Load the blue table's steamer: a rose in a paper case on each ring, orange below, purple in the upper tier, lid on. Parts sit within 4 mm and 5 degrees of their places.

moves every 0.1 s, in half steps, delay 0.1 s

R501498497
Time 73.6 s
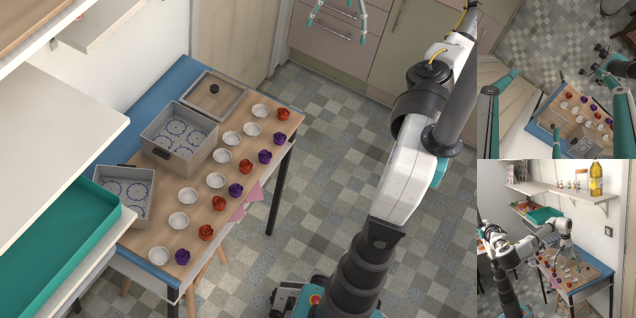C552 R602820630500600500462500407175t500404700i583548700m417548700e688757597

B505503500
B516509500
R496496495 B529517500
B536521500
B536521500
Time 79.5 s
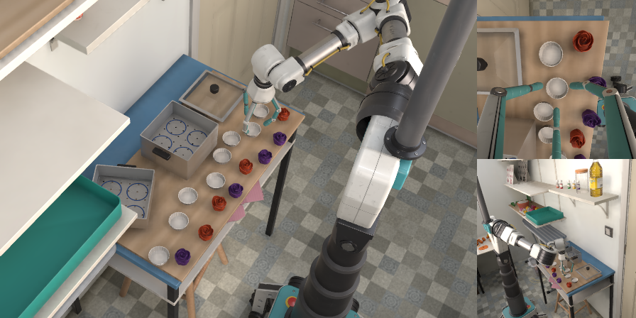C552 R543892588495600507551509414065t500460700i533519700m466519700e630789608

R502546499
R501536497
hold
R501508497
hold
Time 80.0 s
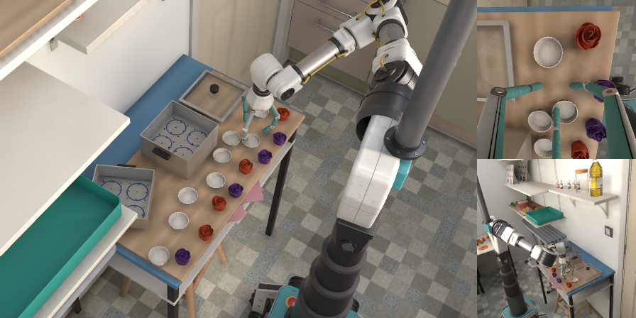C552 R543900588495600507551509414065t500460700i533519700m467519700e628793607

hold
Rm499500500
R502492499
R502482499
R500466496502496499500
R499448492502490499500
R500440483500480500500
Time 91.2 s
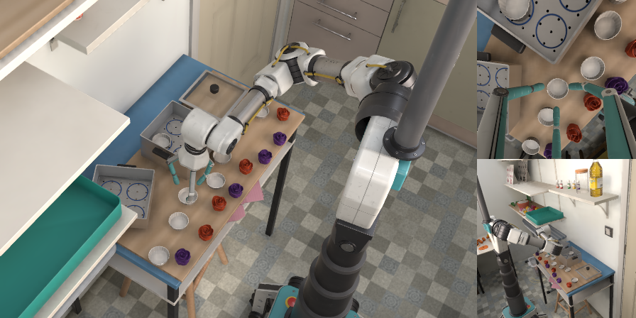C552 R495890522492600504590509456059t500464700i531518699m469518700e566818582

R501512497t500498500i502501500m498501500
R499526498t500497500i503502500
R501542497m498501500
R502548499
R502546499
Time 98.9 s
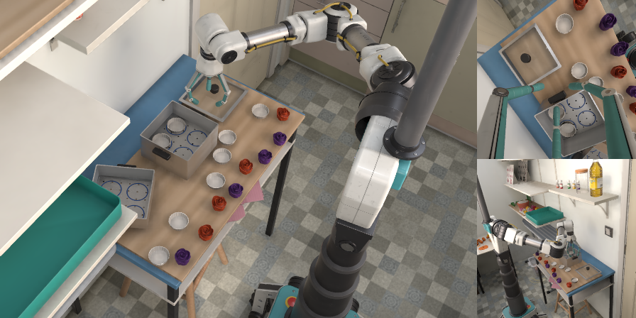C552 R508868592500600509492509401060t500464700i532518700m469518700e596799604

R620538546500550500500
R616548546500550500500
R613556545502550499500
R611564544499550498500
R606568543499548498500
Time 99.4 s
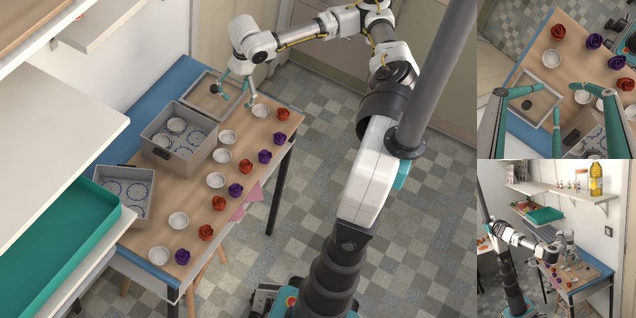C552 R533878602503600508457509410060t500463700i532518700m469518700e619794608

R593562537500544500500
R575550529500536500500
R549534518500524500500
R527518509
R511506502
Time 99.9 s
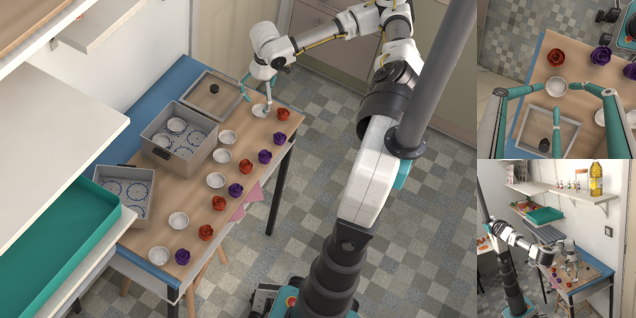C552 R550889609506600506435508425060t500463700i532518700m469518700e632788608

hold
hold
hold
R500510496t500497500i502501500m497502500
R500526496
R500542496
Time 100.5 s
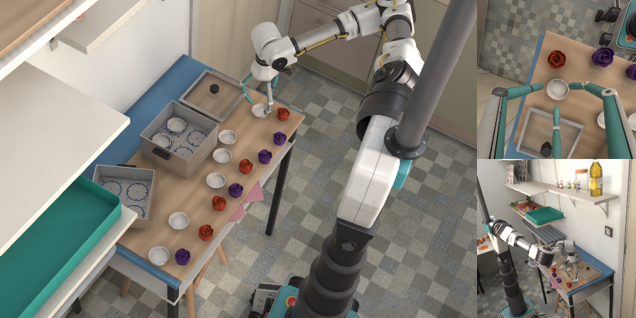C552 R550891609506600506434508425062t500462700i532519700m468519700e633788608

R501548497
R501544497
R501534497
hold
R501508497
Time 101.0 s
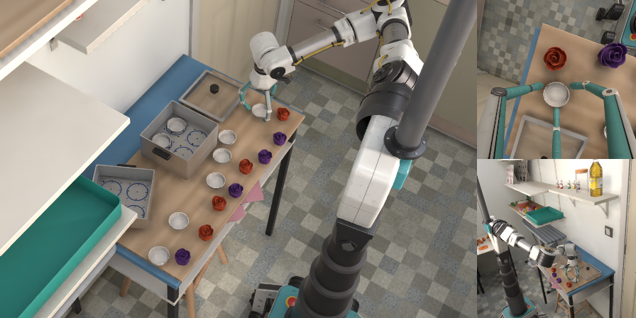C552 R550900609506600506434509425065t500461700i533519700m466520700e631792607

hold
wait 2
Rt500503500i497498500m502498500
Rt500506500i495497500m504497500
hold
Rt500502499i498499499
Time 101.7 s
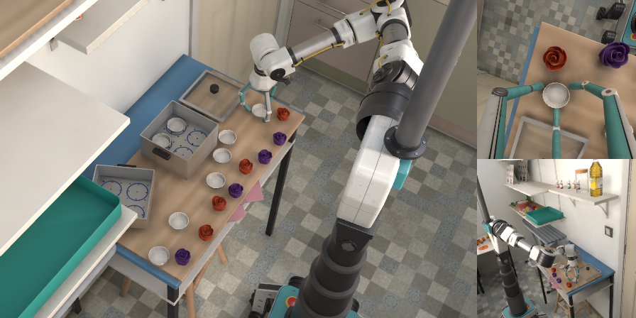C552 R550900609506600506434508425060t500464700i531518700m468518700e631793607

R501494497t500502499i497499499m503499499
R501484497t500501500i499500500m502499500
R498470494502502499500
R484448487502508499500i499499500
R469430473500516500500
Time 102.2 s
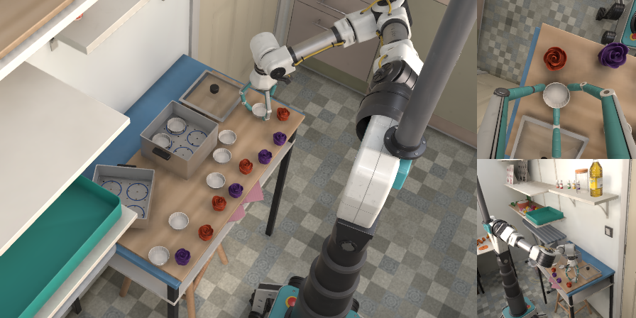C552 R550899609506600506434509425053t500467700i528517700m471517699e631792607

R448414460500524500500t500502500i498498500m502499500
R433406446500528500500e453506505
R422402440500530500500
R421402438500530500500
R421408438500530500500t500501499i498500499
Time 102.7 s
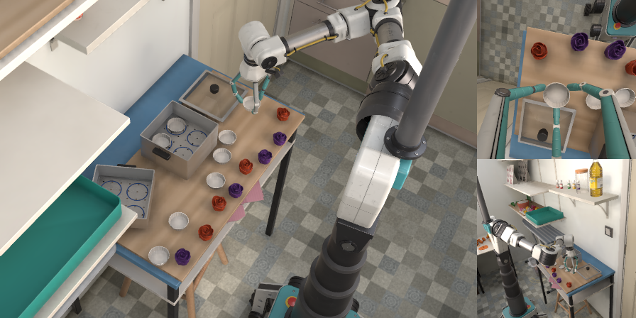C552 R540882601507600506423509437052t500468700i528516700m472516700e624793608

R424418439500528500500
R426444440500526500500
R427472442500524500500i499499500
R418498435500524500500
R408512426500526500500t500501500
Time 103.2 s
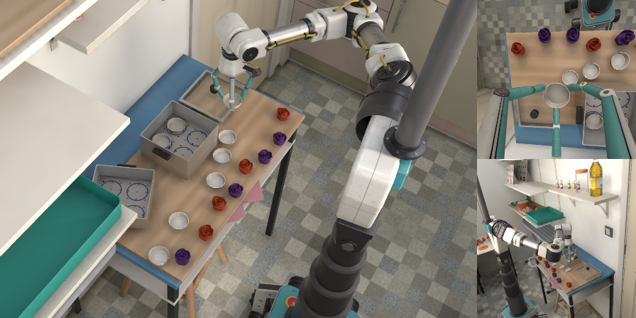C552 R524868589508600504412509454052t500468699i527516699m472516700e607798607

R399522420500528500500
R402522422502528499500i498499499
R420520434502524499500
R443512451501518502500i498499500
R466506472501510502500
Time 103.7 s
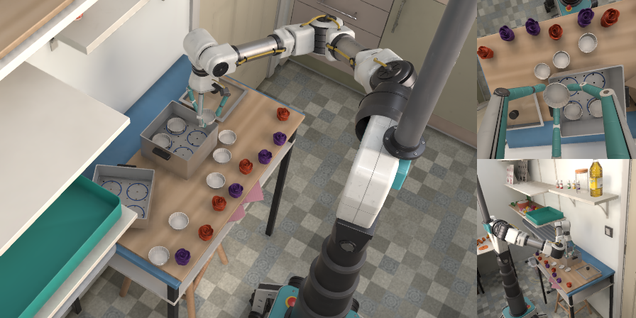C552 R504872574509600503405510471052t500467699i527516699m472516700e585807598

R484502485
hold
hold
hold
Rm502499499
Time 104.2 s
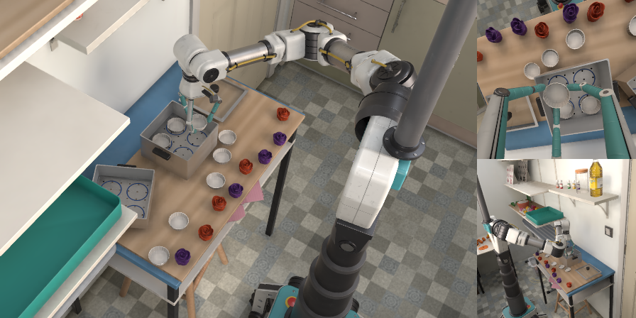C552 R499873571509600502403509476052t500467699i527516700m472516700e580809596

hold
hold
R503510497
R503526497
R503550497e507512497
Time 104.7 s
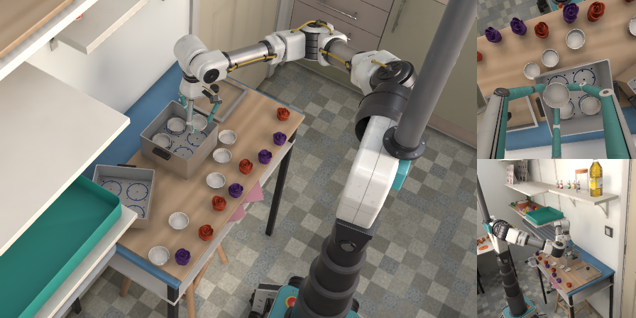C552 R500875571509600502403509475052t500467699i527516700m472516699e581810595

R501564497
R501566497
R503556497
R501540497
R501526497
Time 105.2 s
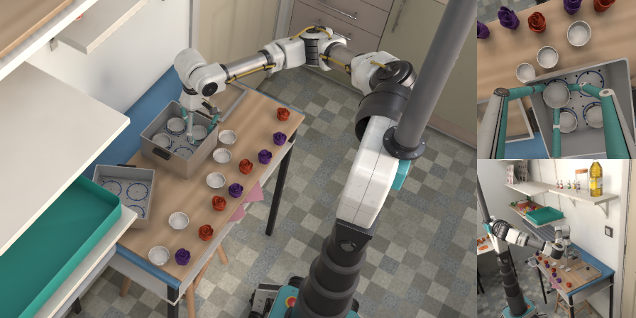C552 R500887571509600502404509475052t500467699i527516700m472516699e582813594

R501516497
hold
R501500497
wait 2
Rt500501500i499499500m501499500
Rt500499500i499500500m500500501
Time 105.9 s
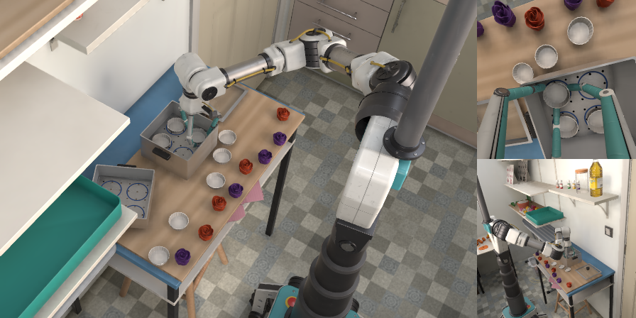C552 R500890570509600502403509475052t500467699i527516700m472516699e582814593

Ri501501500m499501500
Rt500498500i502501500m498501500
Rt500498500i503501500
Ri503502500
hold
Ri501501500m499501500
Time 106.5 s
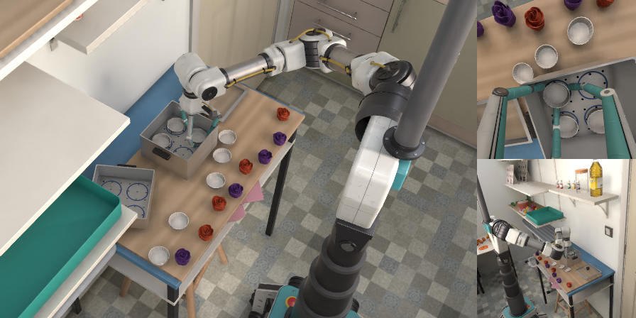C552 R500890570509600502403509475058t500465699i531518700m470517700e582814593

R501490497
R499478496t500499500
R498456494500504500500
R501432491500508500500
R499412475500516500500
R495400453500526500500e475462507
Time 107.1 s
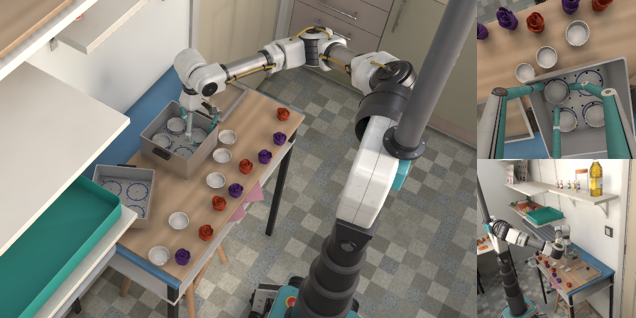C552 R499884570509600502403509477059t500464699i531518700m469518700e581812594

R491400424500534500500e459442509
R487408402500540500500e448434505
R485428386499542498500e440440495
R483452376499542498500e435462480
R481480370499542498500
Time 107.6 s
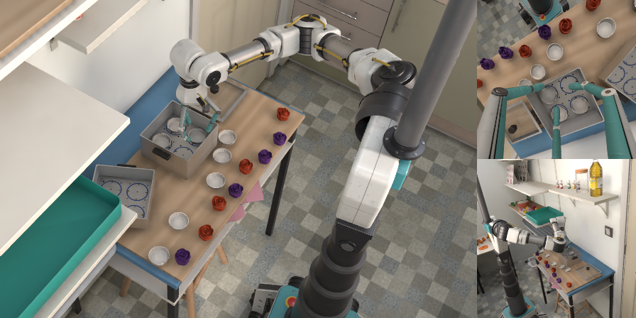C552 R497864553509600500400509504059t500464699i531518700m469518700e570800594

R482510368500542500500
R483534370500542500500
R485554375500542500500
R483566380498542501500
R484578384498542501500
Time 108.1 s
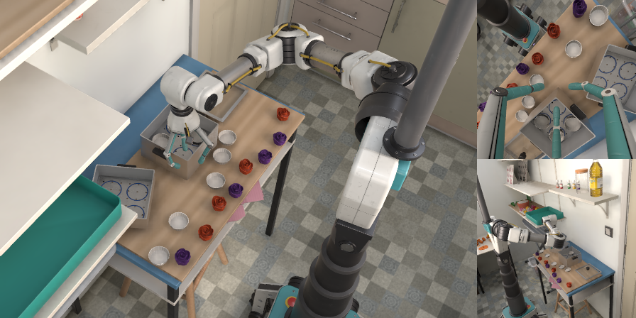C552 R493867528509600498405509530059t500464699i531518700m469518700e559805585

R484582390499542503500
R486584394501540502500
R489576408501536502500
R491560426501528502500e486536452
R494538451501520502500
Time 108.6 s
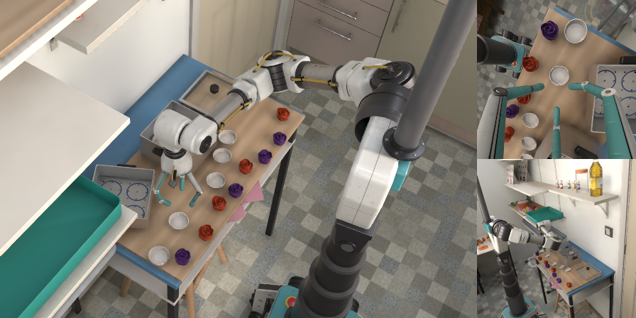C552 R489886504508600495419509558059t500464699i531518700m469518700e552819568

hold
R500506489
hold
hold
hold
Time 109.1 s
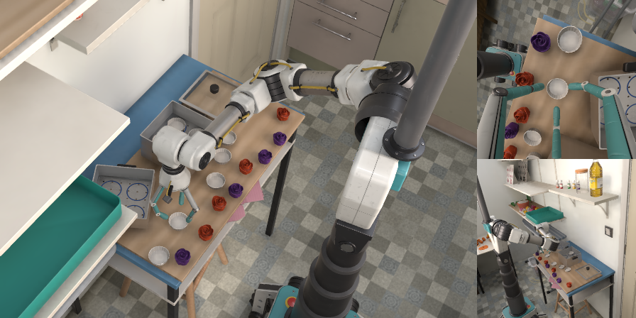C552 R489890500507600495423509564059t500464699i531518700m469518700e551821566

R501512497t500497500i503501500m497501500
R502526499
R502542499
R501550497i501501500
R501546497
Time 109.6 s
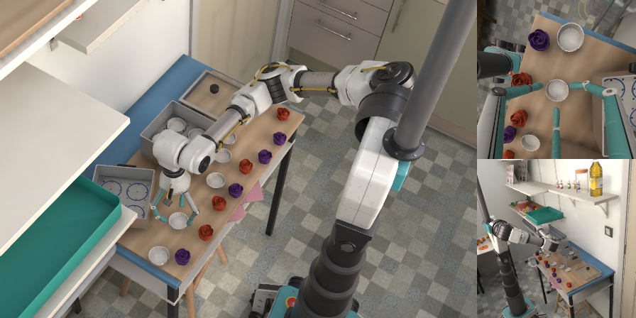C552 R489894500507600495423509563064t500461699i533519700m467519699e552822565

R501534497498500501500
R501520497
hold
hold
hold
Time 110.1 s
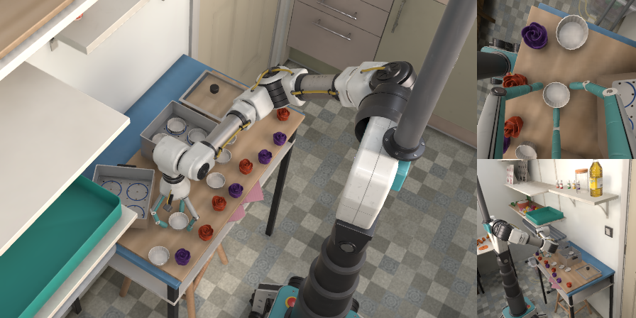C552 R489900500507600494423509563065t500461699i534519700m466519699e553825564

Rt500502500i498498500m503499500
Rt500505500i496497500m505498500
Ri496497500
Rt500505500i496498500m504498500
Rt500501500
Rt500501500i498499500
R501496497i498499500m502499500
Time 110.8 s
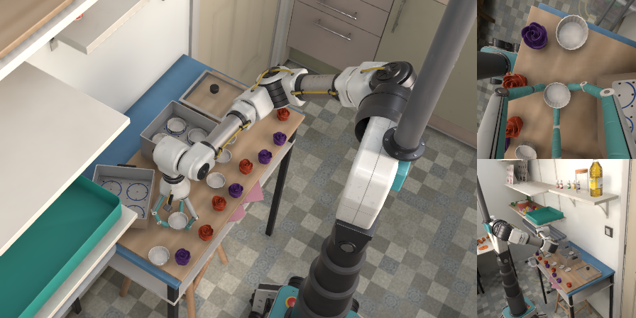C552 R489900500507600494423509563054t500466699i529516700m471517700e553825564

R501484497
R501468502500502500500
R501442519500512500500t500501500i498499499
R500422540500522500500
R503404565502530499500e517460556
R503394582502534499500
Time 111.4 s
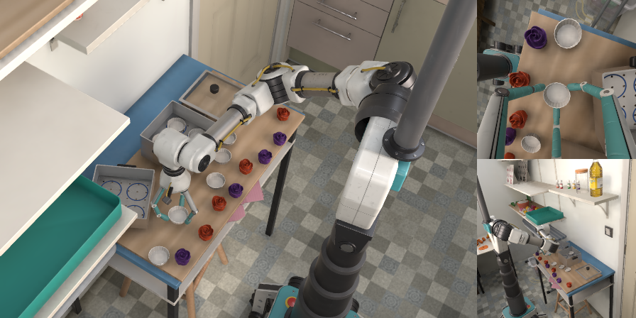C552 R489893503506600493427509567053t500467699i528516699m471517700e554823567

R502390591502538499500
R503396593500538500500
R504412588500534500500m502499499
R503436582499528498500
R504468588501528497500
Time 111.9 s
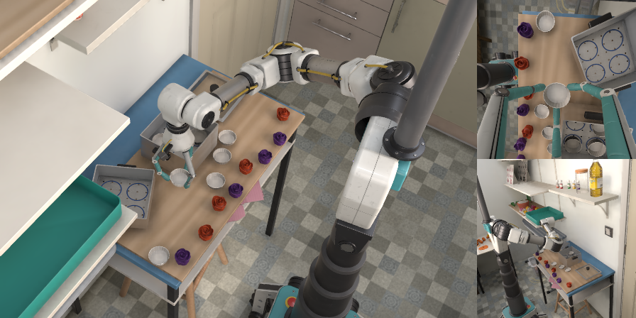C552 R489870523504600492448509585053t500467699i528516699m471517699e561813582

R501498600501530497500
R503518614502532499500
R503526621500534500500e559492544
R503524604501528502500
R504518578501522502500
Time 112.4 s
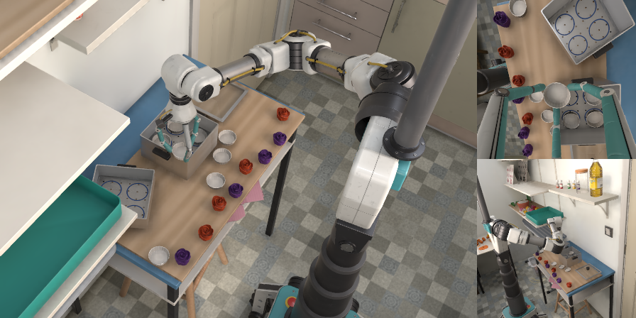C552 R489871543503600491466509594053t500467699i529516699m471517699e569811588

R502510544
R501502521502506499500
hold
hold
hold
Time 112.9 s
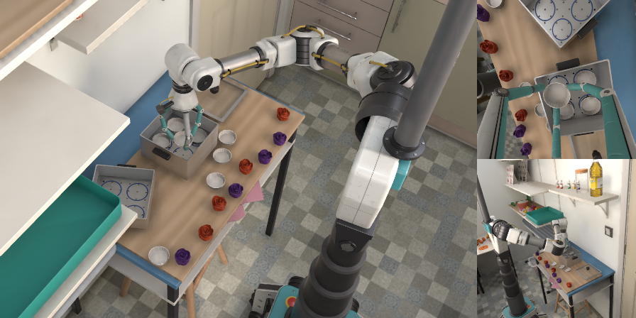C552 R489873554502600491475509597053t500467699i529516699m471517699e573810591

R501512497
R502526499
R502550499
R502564499
R502566499
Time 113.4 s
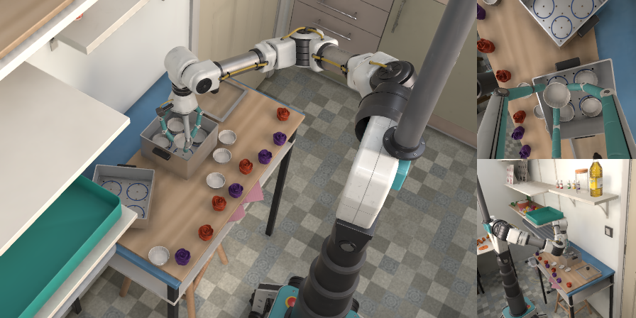C552 R489879554503600491475509597053t500467699i529516699m471517699e574813590

R501556497
R501540497
R501528497
hold
hold
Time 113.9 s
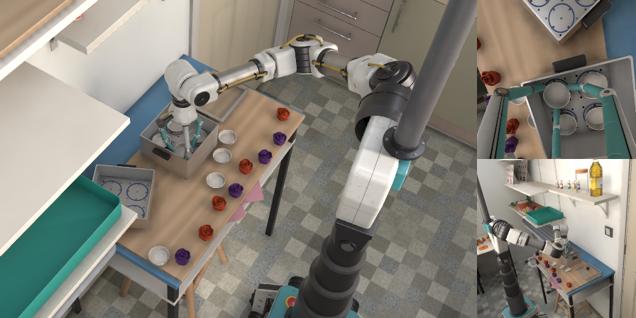C552 R489888554503600491475509597053t500467699i529516699m471517699e575816589

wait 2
Ri499500500m501499500
R501498497
Rt500499500i501500500m499500500
Rt500498500i501501500m499501500
Rt500498500i502501500m498501500
Rm499501500
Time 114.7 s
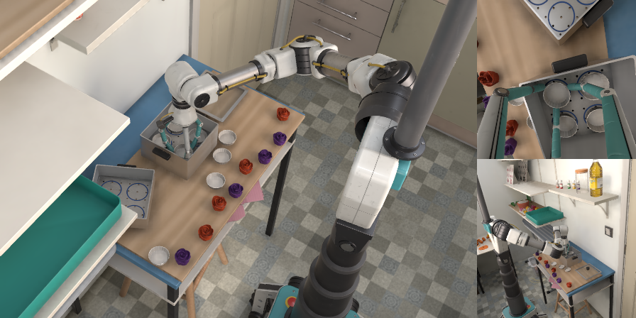C552 R489889554502600492475509597055t500466699i529516699m470517699e575817589

R501496497t500499500m499501500
R500486500i501501500
R500470500
R502444495
R505422485e495470515
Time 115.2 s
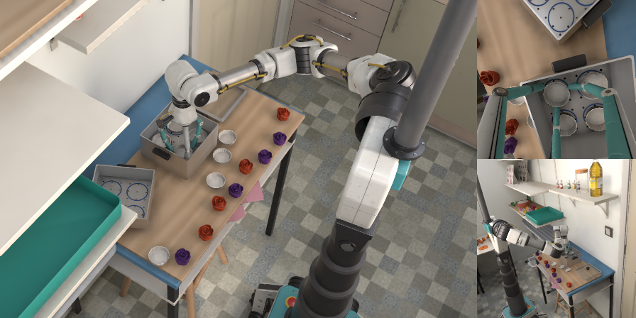C552 R489888554502600492475509597058t500464699i531518699m469518699e575816589

R511406466503500501500e490466514
R517400444
R525404420504500500500
R528414404e471472498
R534438391504500500500e466470494
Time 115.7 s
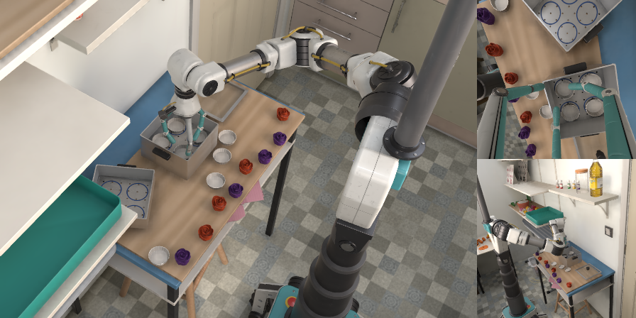C552 R492870547501600493475507597059t500464699i531518699m469518699e572811591

R535464384e460468491
R539496378504500500500e460480485
R538522379e462502474
R536546381
R536562386502500499500
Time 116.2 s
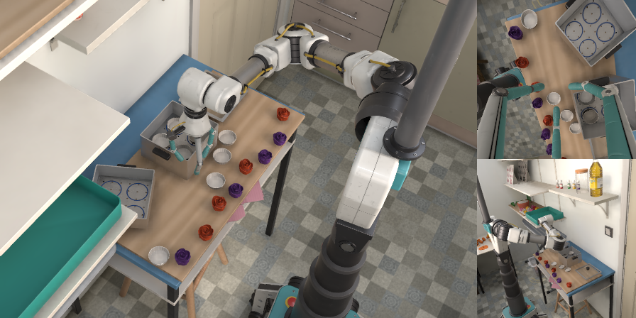C552 R498864523501600496475504597059t500464699i531518699m469518699e564806588

R535574390503500501500
R532580394504500500500
R530582399
R529580406503500501500
R525566424503500503500
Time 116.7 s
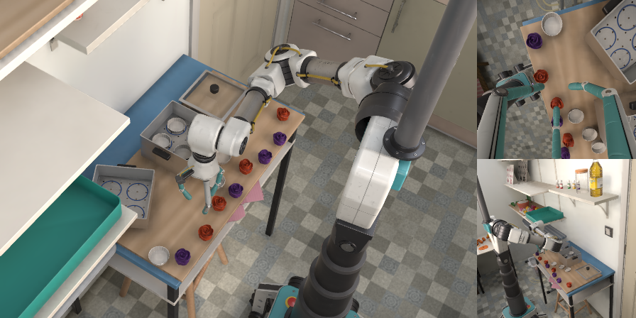C552 R505879501501600499475501597059t500464699i531518699m469518699e558817576

R519550444
R511528468
hold
hold
R501500497
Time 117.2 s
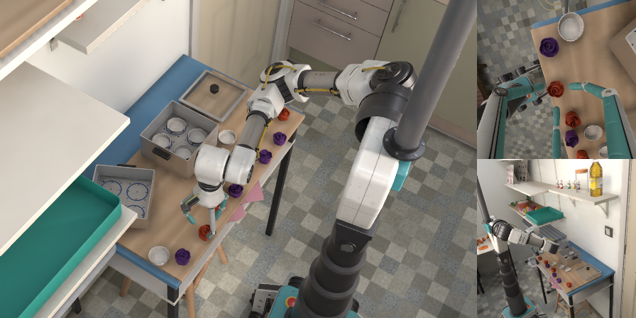C552 R509889491500600500476500597059t500464699i531518699m469518699e556824568

Re498494505
hold
hold
hold
R501508497t500501500i499500500m501499500
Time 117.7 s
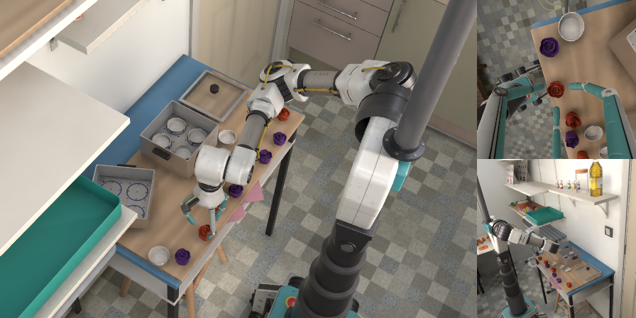C552 R509889491500600500475500597059t500464699i531518699m469518699e556824568

R501520497i498499500m502499500
R502532499t500502500
R502536499
R502532499i499499500m501499500
R501524497t500501500i498499500m502499500
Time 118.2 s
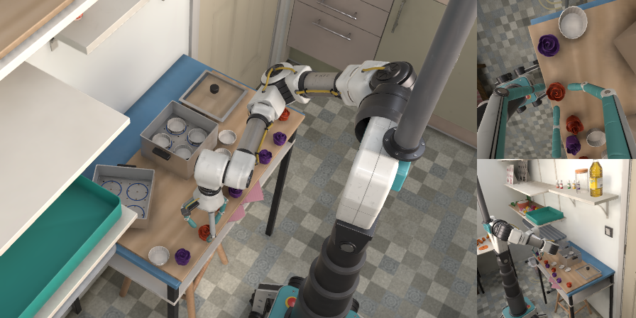C552 R509895491500600500475500597055t500466699i529517699m471517699e557825568

R501514497t500501500
Rt500501500
R501502497i501500500m499500500
Ri501500500m499500500
hold
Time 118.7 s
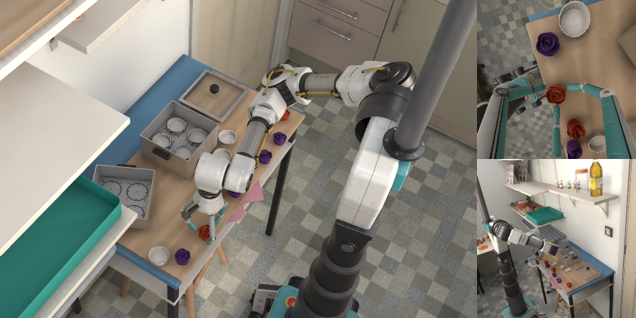C552 R509897491500600500475500597052t500467699i528516699m472516699e558827567

hold
Rt500505500i496498500m504498500
hold
Rt500505500i496498500m504498500
Rt500505500i496498500m504498500
Rt500505500i496498500m504498500
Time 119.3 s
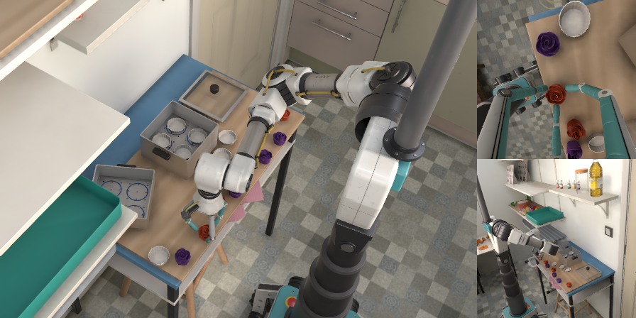C552 R509898491500600500475500597043t500473699i524514699m476514699e558827567

Rt500505500i496498500m504498500
Rt500502499i497498499m503498499
Rt500503498i495496498m505496498
R501492497t500503499
R501478497i495497499m505497499
R497458510m504498499
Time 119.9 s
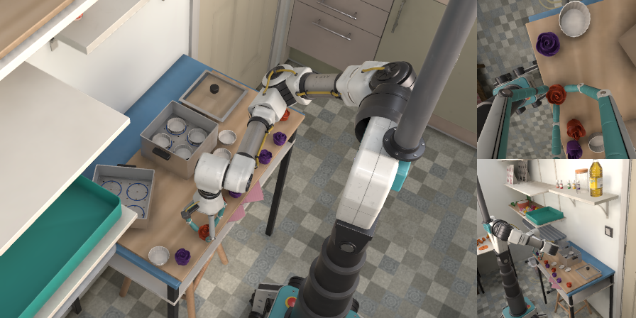C552 R509897491500600500475500597038t500475699i523513699m478512699e558827567

R492438529e496466529
R483422551e500452545
R478408572e504440556
R476404588
R472402596
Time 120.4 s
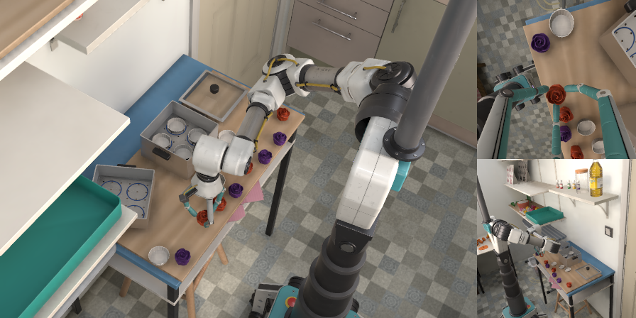C552 R506885498499600500475500597038t500475699i522513699m478513699e558820573

R470406597
R470412595
R473432592
R474460589
R471486594
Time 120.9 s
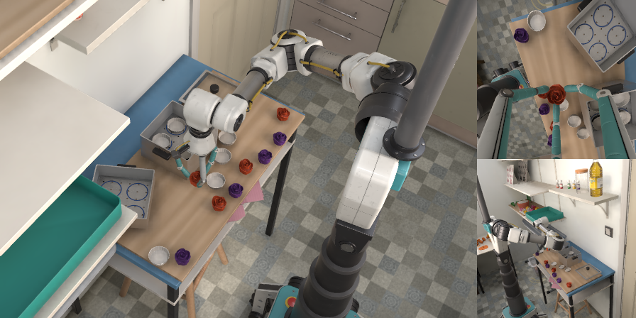C552 R500866520499600500475500597038t500475699i522513699m478513699e563806587

R468508606
R464518619
R463524623e537480531
R467522611
R475516586
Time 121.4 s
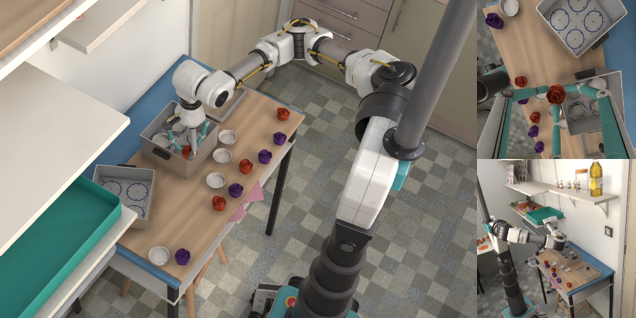C552 R493868541500600500475500597038t500475699i522513699m478513699e569804592

R483510556
R490504530
R496500512
hold
hold
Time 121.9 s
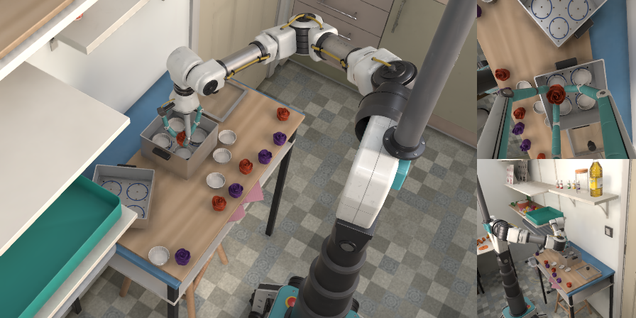C552 R489871554500600500475500597037t500475699i522513699m478512699e572802594

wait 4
R502498495
hold
hold
hold
R501510497
R501524497
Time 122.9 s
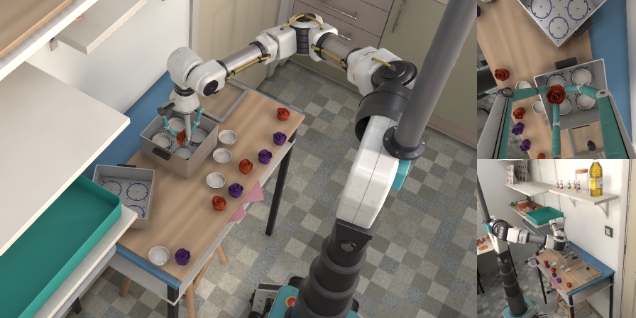C552 R489871554500600500475500597037t500475699i522512699m478512699e572802594

R501546497
R501562497
R501562497
R501552497
R501538497
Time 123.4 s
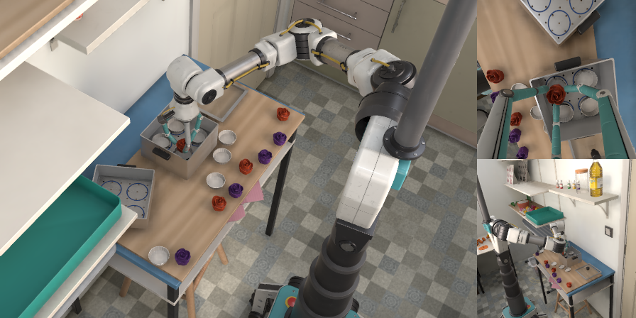C552 R489880554500600500475500597037t500475699i522512699m478512699e572806593

R500526496
R501514497
R501506497
hold
hold
